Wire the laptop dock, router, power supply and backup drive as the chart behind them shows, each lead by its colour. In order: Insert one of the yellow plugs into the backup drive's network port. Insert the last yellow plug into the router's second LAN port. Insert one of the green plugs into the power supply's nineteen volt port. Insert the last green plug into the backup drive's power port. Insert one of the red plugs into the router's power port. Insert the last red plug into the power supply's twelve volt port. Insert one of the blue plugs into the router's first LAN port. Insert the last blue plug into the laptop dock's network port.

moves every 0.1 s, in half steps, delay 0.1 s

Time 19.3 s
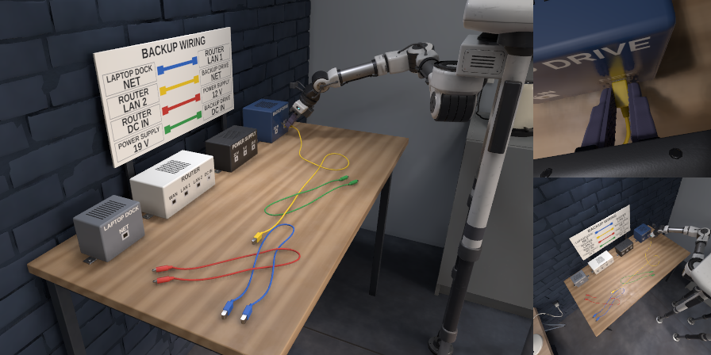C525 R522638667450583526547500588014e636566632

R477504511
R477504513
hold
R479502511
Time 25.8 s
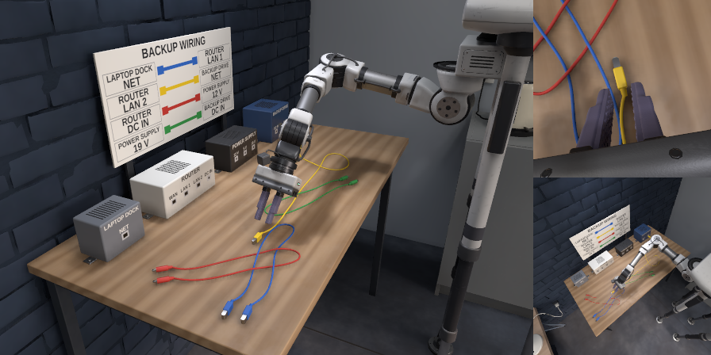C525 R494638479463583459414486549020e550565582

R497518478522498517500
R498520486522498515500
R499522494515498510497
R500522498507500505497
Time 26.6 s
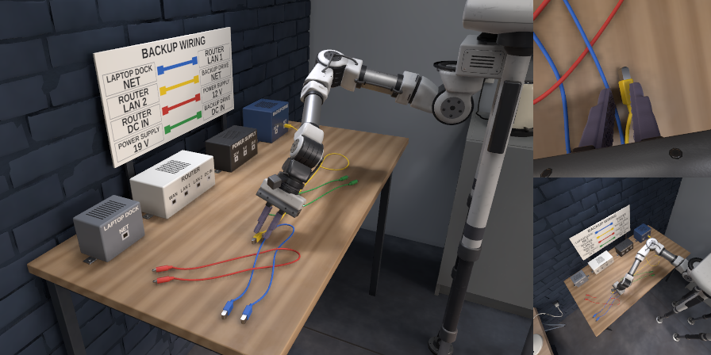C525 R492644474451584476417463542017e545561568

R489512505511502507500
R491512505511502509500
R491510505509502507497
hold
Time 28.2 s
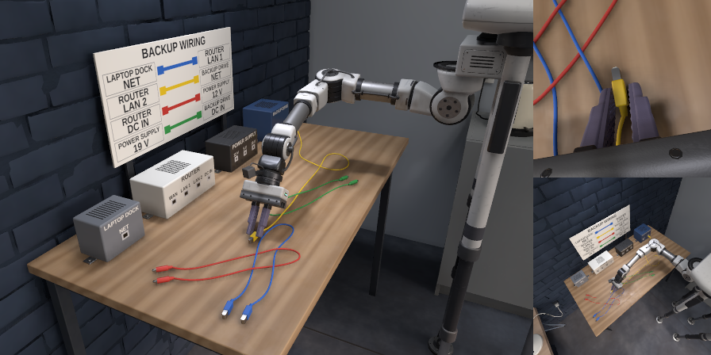C525 R488646476474580447411500545016e548577582

hold
hold
hold
hold
R495492505502508500500
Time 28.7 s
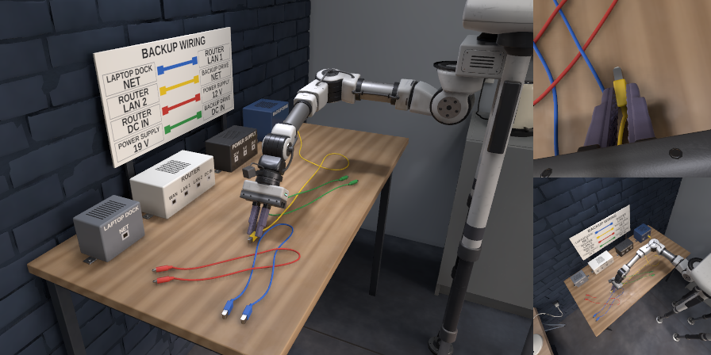C525 R488646476474580447411500545011e548577582

R489482511502516500500
R476482521500524500500
R465494530498530500500
R471508526498528500500
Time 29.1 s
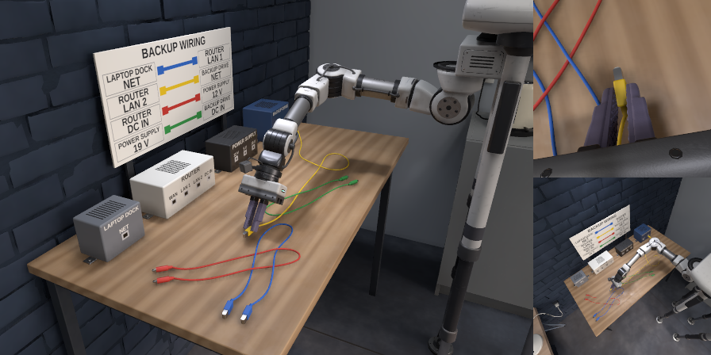C525 R485643479466581451418500557011e549573583

R484518514500520500515e497492492
R495512505500510500500e497492492
hold
R500500500
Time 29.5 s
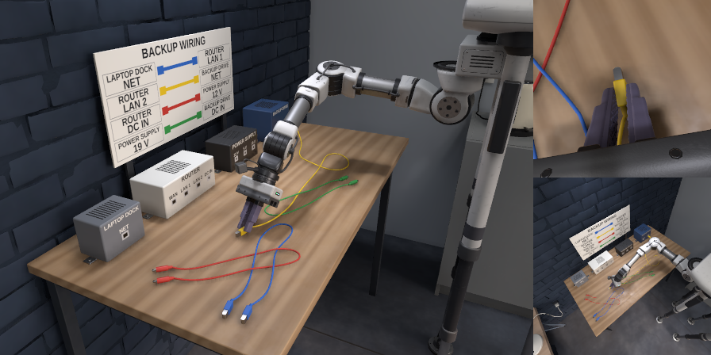C525 R482646482461580455425500567011e549571582

hold
hold
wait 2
R507484509
R517468520502500500503
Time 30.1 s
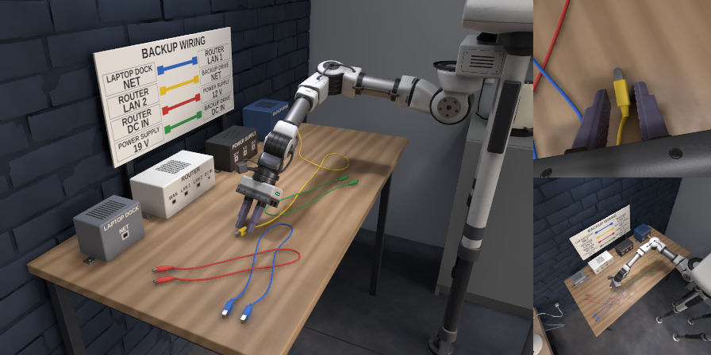C525 R482646482461580455425500567026e549571582

R522458528
R523462525
R518476518
R509492511
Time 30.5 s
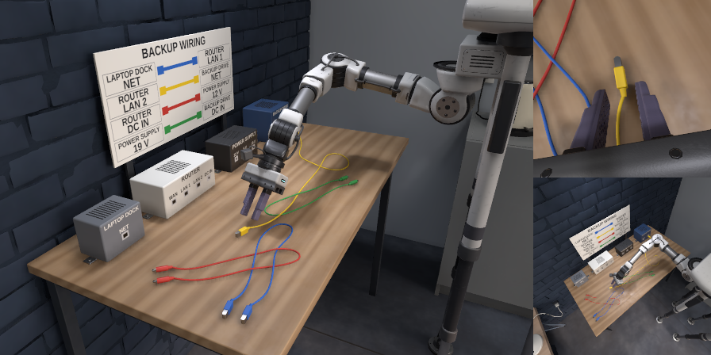C525 R486638487460581456425500567029e553565588

hold
hold
hold
R494502497497500490496
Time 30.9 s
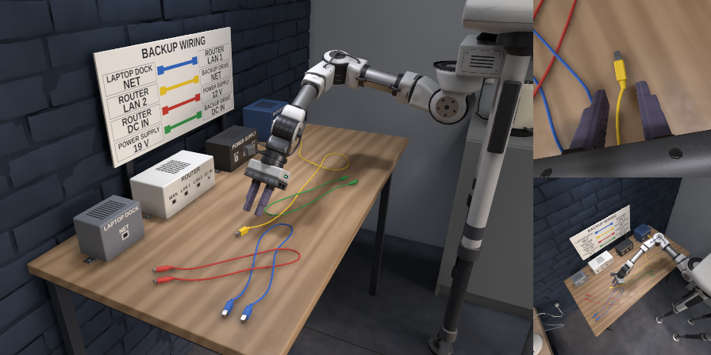C525 R487637489461581456425500567029e554565589

R487504492494500481493
R482504488493498475500
R482506486492498471496
R480508486490498471500
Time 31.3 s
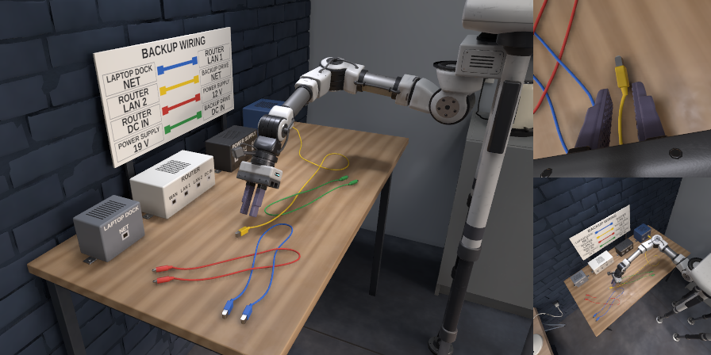C525 R484637487474584452426514566018e552569587

R482510486490498471500
R485512490492498471500
R487516492492498471500
R491518493493498473500
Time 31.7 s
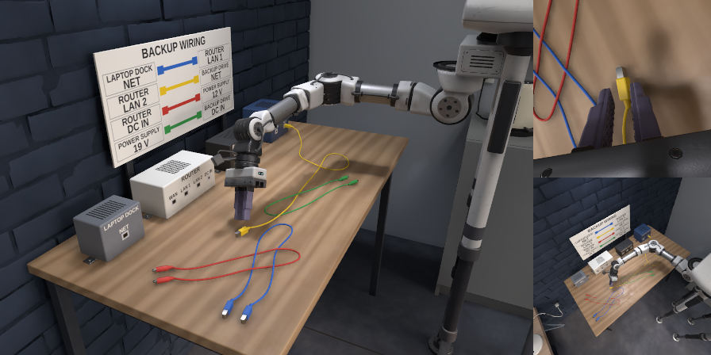C525 R481640484494584446430535563018e548579581

R496518497493498477500
R498520498
R500520498500500496500
R504512498
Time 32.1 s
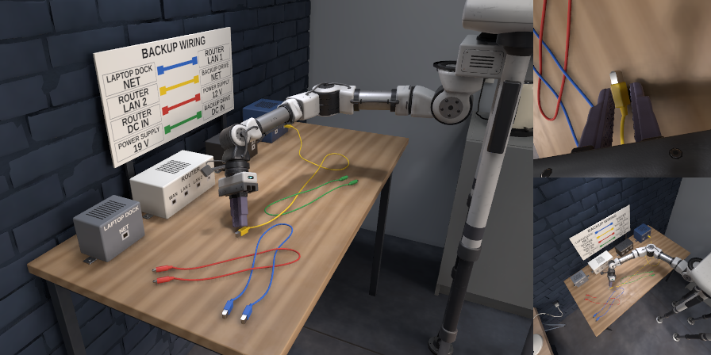C525 R480645483506582443435547560018e545587574

R505504495
R509504493
R511506493
R509506493
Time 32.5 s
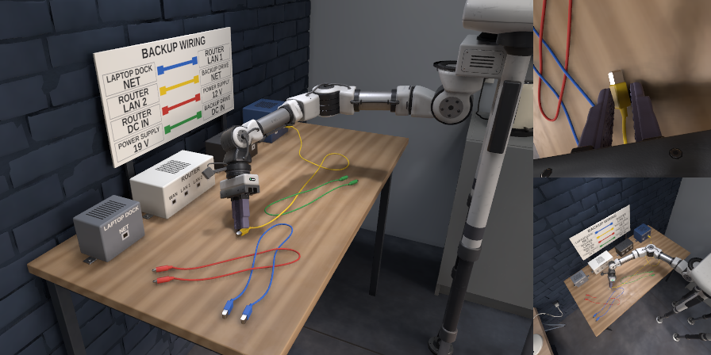C525 R481645482506581442436548560019e545587574

R507506495
R504504498
hold
hold
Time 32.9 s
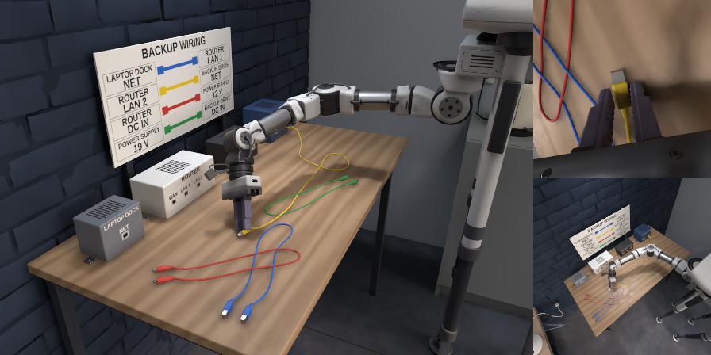C525 R482645481506582443436547560018e545587575

R504504498500498500496
hold
R504504498503502508500
R506504497507504521500
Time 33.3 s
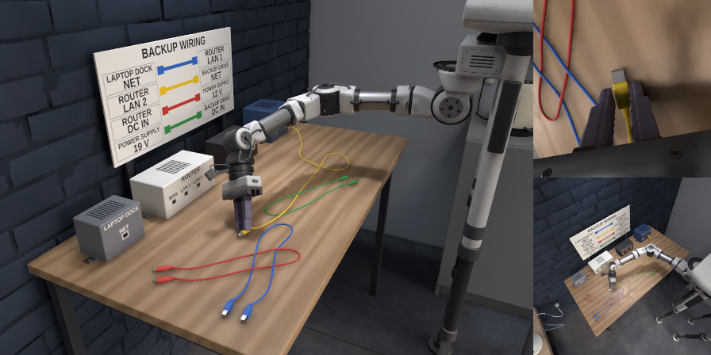C525 R483645481505582443435546560016e545587575

R506504497510506531500
R506504497510506535500
R504504498511504537500
R504504498510504535500
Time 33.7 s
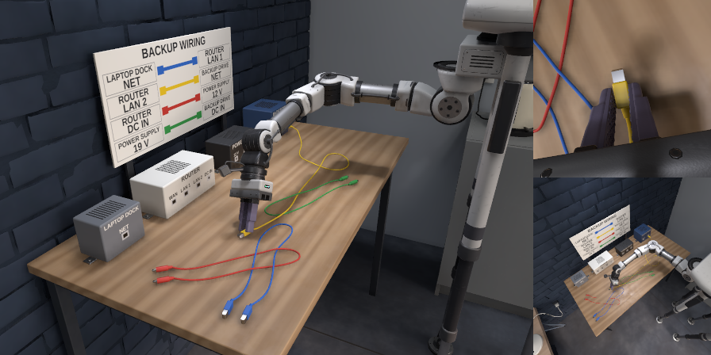C525 R483646480483585449429525566015e547579579

R504504500510502533500
R504504500510500531500
R504504500507500521500
hold
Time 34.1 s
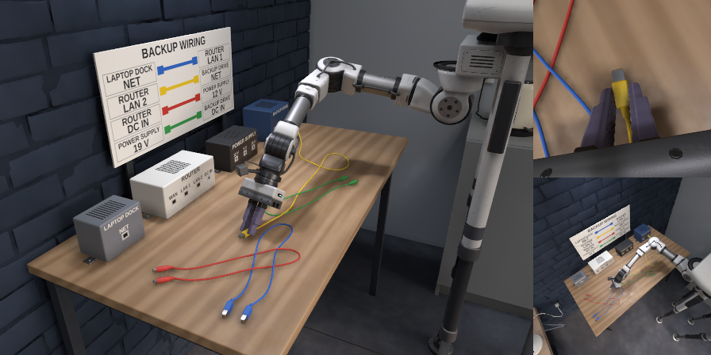C525 R484646480462581456427502568015e548568579

R500502500500500502500
hold
R500502500500500500493
R500502500500500498493
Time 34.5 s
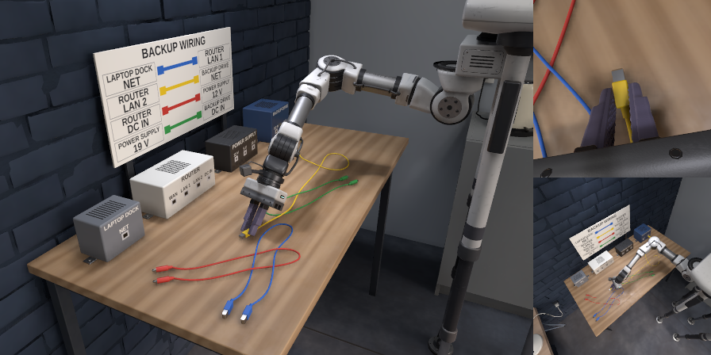C525 R484646480459580457427500568015e548567579

R500502500500500498493
hold
hold
hold
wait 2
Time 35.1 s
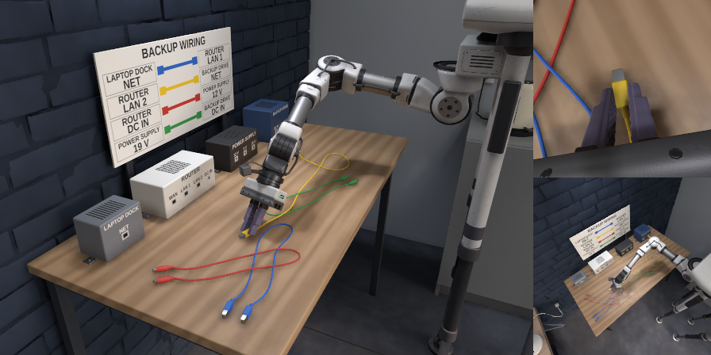C525 R484646480460581457427500568014e548567579

R500486500500502500500
R499468504500510500500
R487450526500528500500e510456503
R476442547500548500500
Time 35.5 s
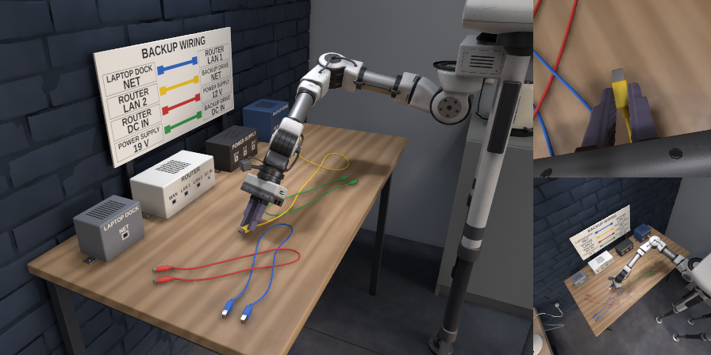C525 R484642481457581459431500572014e549565580

R466450565500556500500
R461466575500558500500
R456478580500558500500
R454484580502558500500
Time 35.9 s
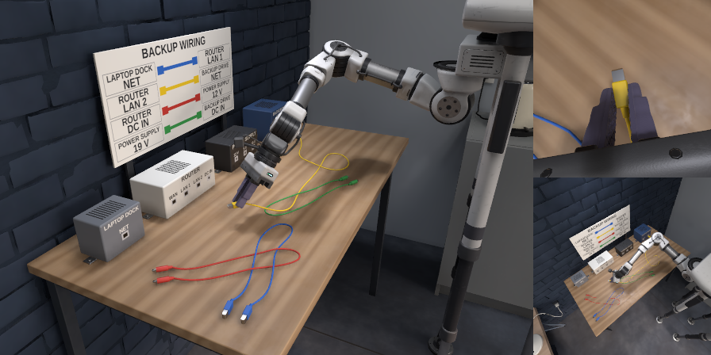C525 R475632498443580483471500596014e552556582

R451494579502558500500e496490484
R451500579500558500500e491496479
R447508577500558500500
R446516571500556500500
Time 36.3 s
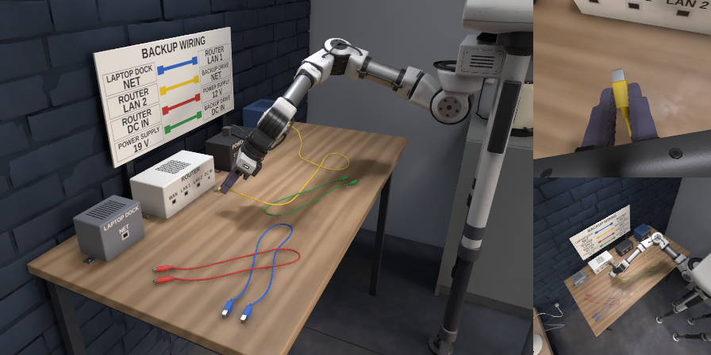C525 R466631514441581505510500600014e551555579

R453522556500548500500
R463524539500538500500
R475520523502526502500
R484516514502518502500
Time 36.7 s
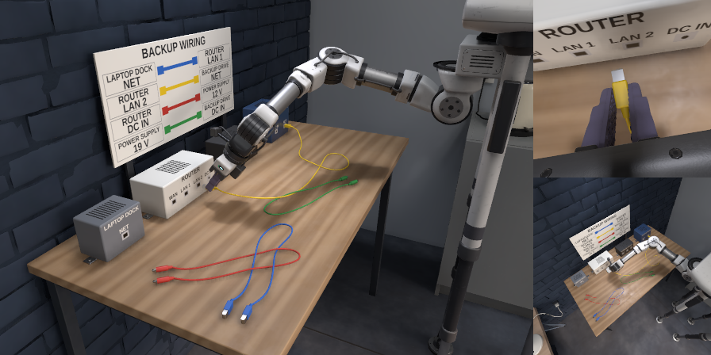C525 R456637525447581526543500590014e546561572

R491508505
hold
hold
hold
R498500514
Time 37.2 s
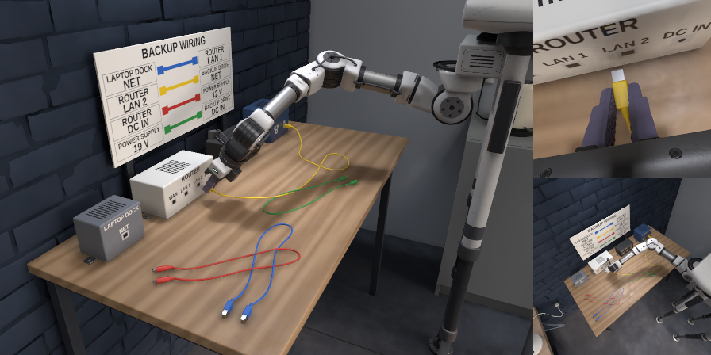C525 R455638526448580528547500588014e546562570

R496500529
R493500525
R492500513
R491500505
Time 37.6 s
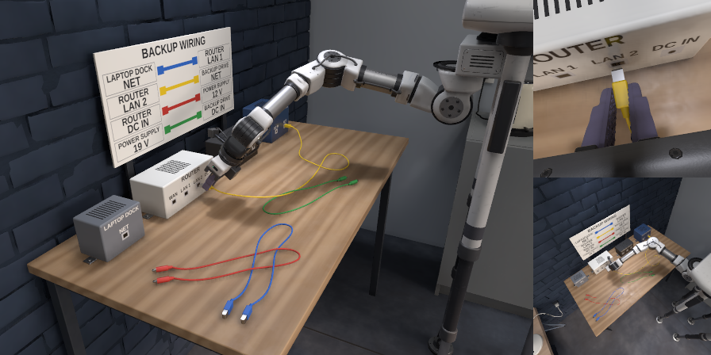C525 R454638530447580528547500588014e547562573

R490498503
R490498503
R492500503
R494498503
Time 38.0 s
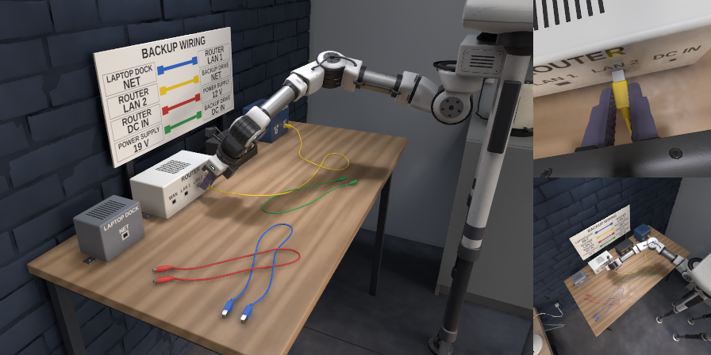C525 R452638531448581528547499588014e546563573

hold
hold
R489500505
R483500508
R481502508
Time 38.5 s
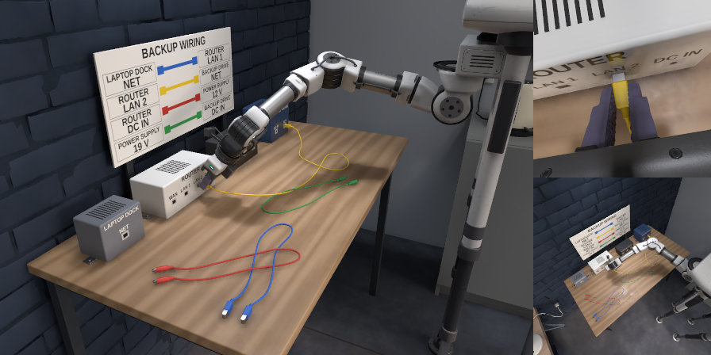C525 R451638532448581528547499588014e546563572

R477502511
R475504513
R475504511
R475504511
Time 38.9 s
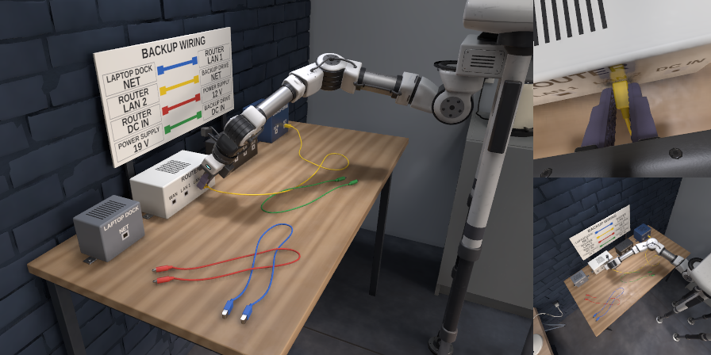C525 R450638532449581528547499588014e546565572

R475502511
hold
hold
hold
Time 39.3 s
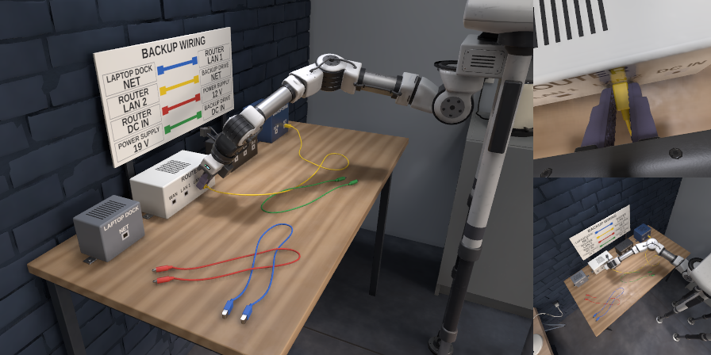C525 R450638533450582528547499588014e545565571

R485498506
R492496503
R498494500
R502494498
R504494498
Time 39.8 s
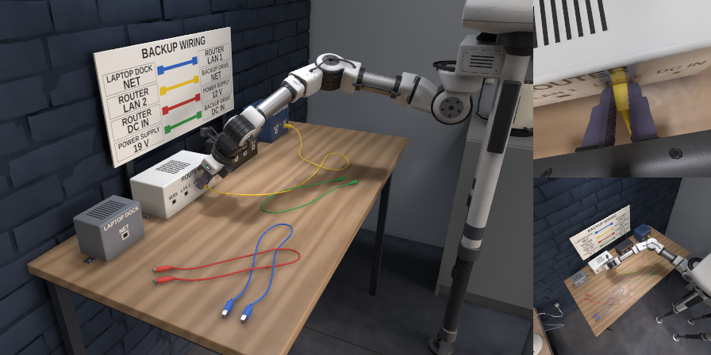C525 R450638533449581528547499588014e546564572

R504494498500500502500
hold
hold
R504494498500500500512
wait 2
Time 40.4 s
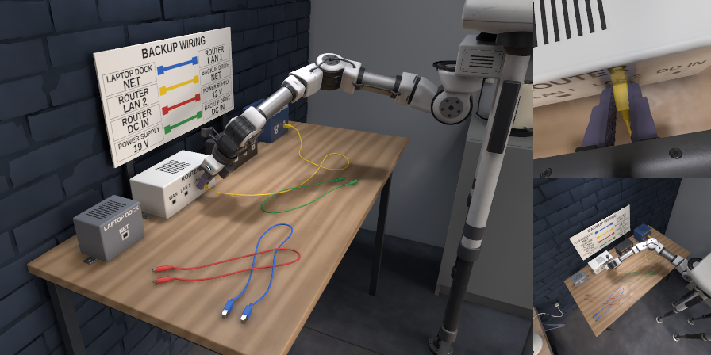C525 R450638533448581528547500588015e546564572

hold
hold
hold
hold
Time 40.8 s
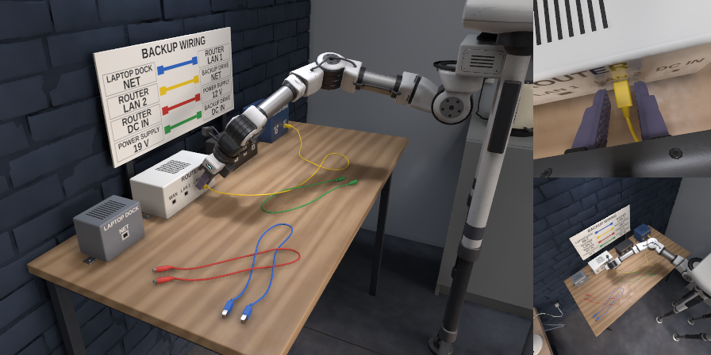C525 R450638532448581528547500588026e546564572

R511482495
R525464487
R542450479
R555444471e519446508
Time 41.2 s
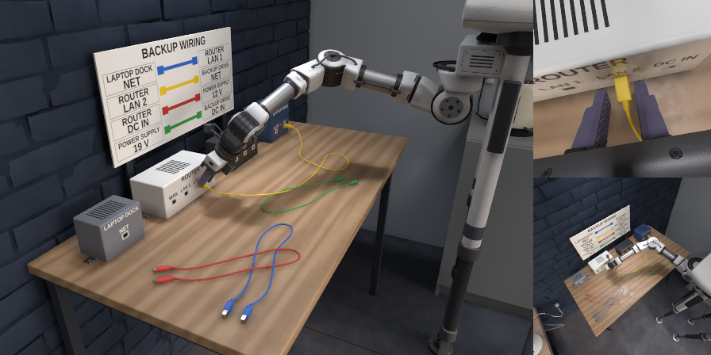C525 R453634531448581528547500588026e547561573

R565444468e518460514
R566448466e514478518
R557458471e510490515
R547466476e504504514
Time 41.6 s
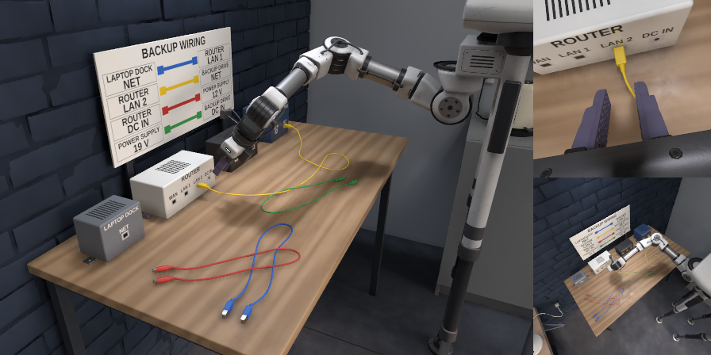C525 R466622524447580528547500588026e551553576

R536476481e501506510
R523484487
R511492495
hold
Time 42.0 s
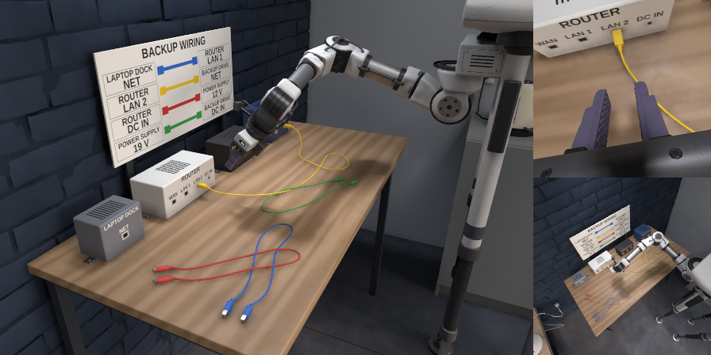C525 R474616520447580528547500588026e552552578

hold
hold
R500496498
R500484500e500486500
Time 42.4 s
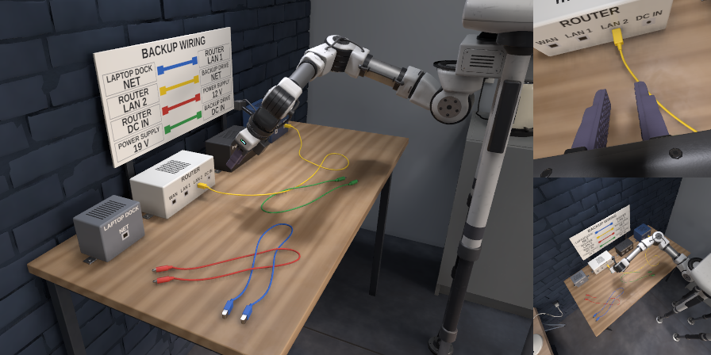C525 R474615520448581528547500588026e552552578

R500468500e500468500
R500454500e500456500
R500448500e502452500
R500452500e502456500
